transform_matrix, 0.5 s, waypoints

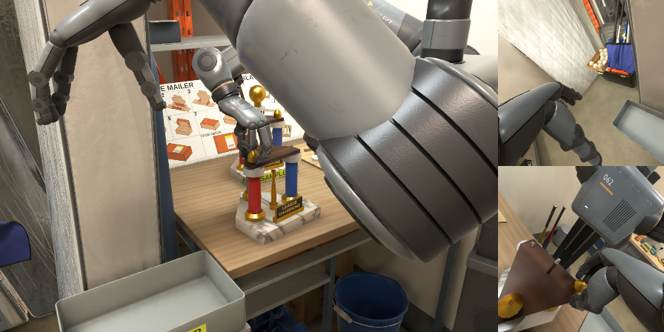R 414 40 198, 0 1 -100, -100 -2 0, 32, tips 17 22 124, 26 70 125, 6 71 124, -13 40 67. L 291 441 408, 0 -1 -100, -64 -77 1, 96, tips 17 13 122, 29 -106 123, 6 -107 125, -18 -107 121. Base. Camera -139 667 509, 62 -69 -38, -75 -66 -3
right matrix: 0.023 -1.000 -0.002 0.414 -1.000 -0.023 0.005 0.040 -0.005 0.002 -1.000 0.198; gripper: 0.032; thumb: 0.017 0.022 0.124; index: 0.026 0.070 0.125; middle: 0.006 0.071 0.124; ring: -0.013 0.040 0.067
left matrix: 0.769 -0.639 0.004 0.291 -0.639 -0.769 -0.011 0.441 0.010 0.006 -1.000 0.408; gripper: 0.096; thumb: 0.017 0.013 0.122; index: 0.029 -0.106 0.123; middle: 0.006 -0.107 0.125; ring: -0.018 -0.107 0.121
base: 0.000 0.000 0.000

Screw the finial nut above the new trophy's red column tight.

right matrix: 0.018 -1.000 -0.004 0.414 -1.000 -0.018 0.007 0.040 -0.007 0.004 -1.000 0.198; gripper: 0.017; thumb: 0.017 0.031 0.123; index: 0.025 0.066 0.125; middle: 0.006 0.063 0.124; ring: -0.013 0.041 0.066
